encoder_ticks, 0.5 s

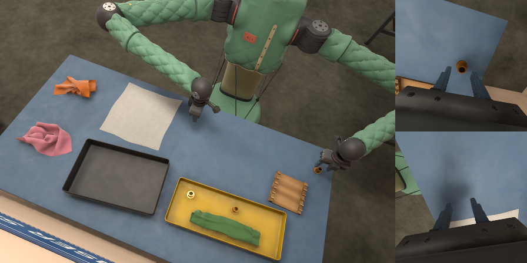R joints 100 48 -98 125 -85 85 -15, 620 -145 92, 0 0 -100, 100 1 0, 44. L joints 90 79 -91 119 89 -90 40, 623 482 57, 0 1 -100, -1 100 1, 46. Torso joints 544. Base. Camera 1199 -26 1089, -45 -8 -89, -35 93 9
3191,2597,930,3466,1081,3018,1881,44,3077,2951,1016,3401,3064,1027,2505,46,544,0,0,2048

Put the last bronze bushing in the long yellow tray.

3191,2596,930,3466,1081,3018,1881,44,3056,2953,1009,3400,3047,1049,2503,46,544,0,0,2048
